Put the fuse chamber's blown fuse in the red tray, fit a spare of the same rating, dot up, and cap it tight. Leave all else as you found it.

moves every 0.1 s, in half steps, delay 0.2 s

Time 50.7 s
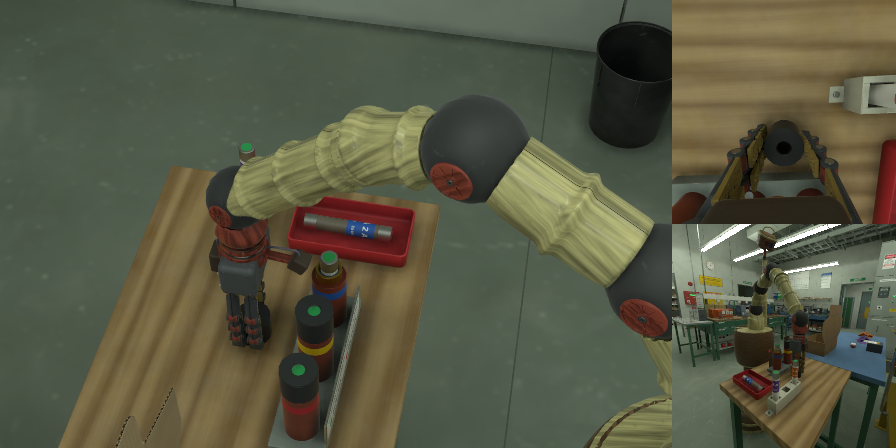C550 R465839491500600500520500598050e534704447

R504400499500412500500
R508390500500400500500
R514392500500396500500
R524400502500396500500
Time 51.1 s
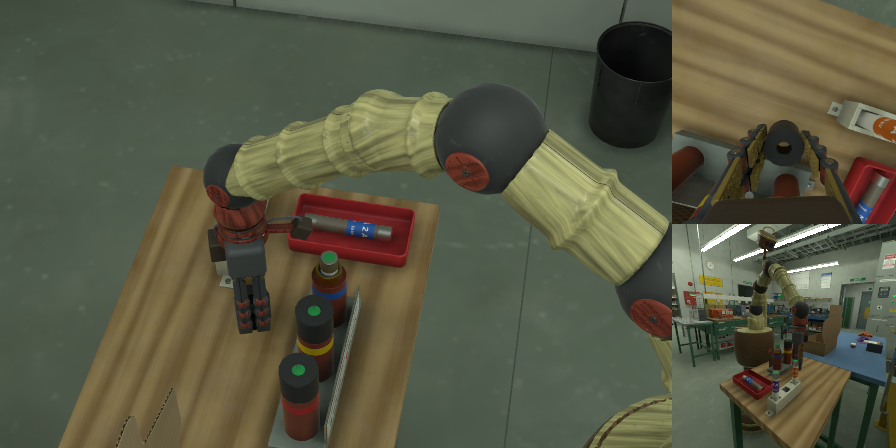C550 R465826490500600500477500597050e538697444

R531404504500396500500
R545412507500396500500
R559422507499396499500
R576436507499396499500
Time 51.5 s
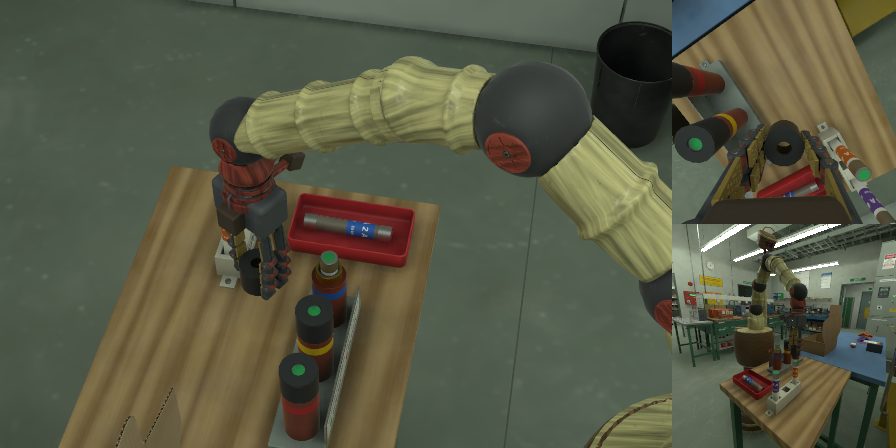C550 R470807491500600501418499558050e547686441

R586450509500396500500
R583472509500402500500
R571492507500412500500
R545510504500432497500
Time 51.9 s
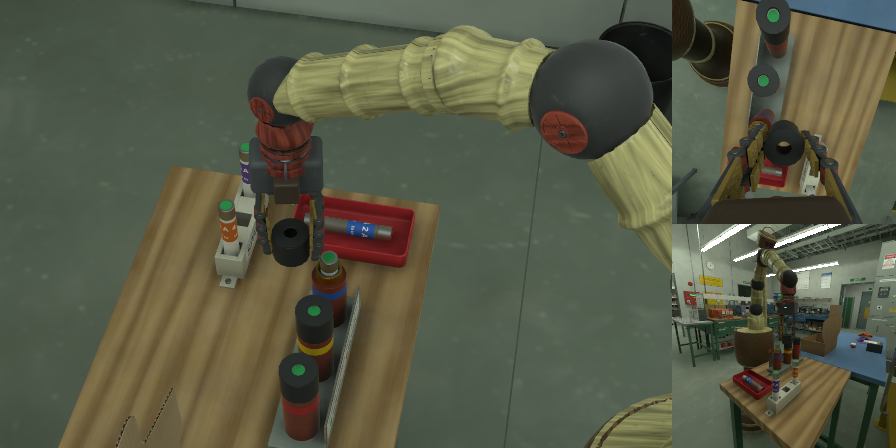C550 R483794493499600500401499489050e559677437

R523520500500454497500
R510516499501476499500
hold
hold
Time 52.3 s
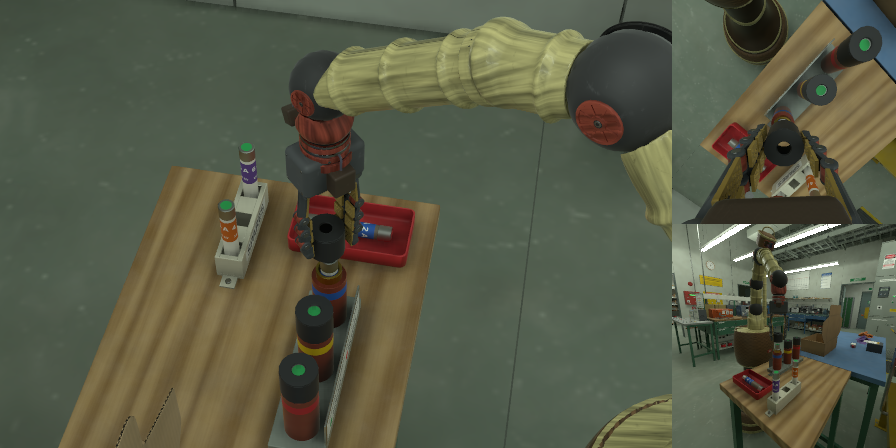C550 R494795494500600500418500443050e564675437

hold
hold
R500518497
R502538496
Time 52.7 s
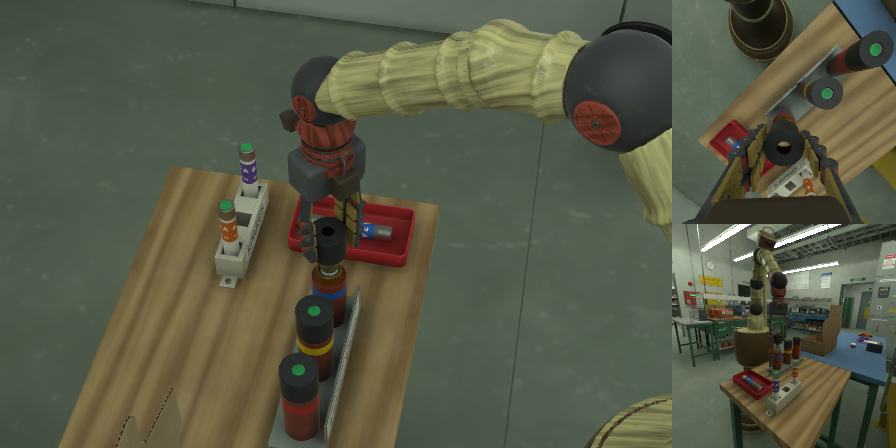C550 R494796494500600500420500440050e564675436

R502548496
R503540497
R503532497
R504524496
